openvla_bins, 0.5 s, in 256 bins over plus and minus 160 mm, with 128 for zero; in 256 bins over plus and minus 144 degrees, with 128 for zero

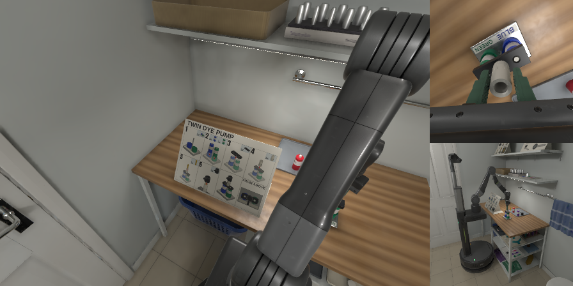R 436 180 733, 0 73 68, -63 -53 57, 35. Base. Head 29 43. Camera 781, 0 -73 -68

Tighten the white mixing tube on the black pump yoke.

128 127 128 128 88 91 80 128 128 128 128 128
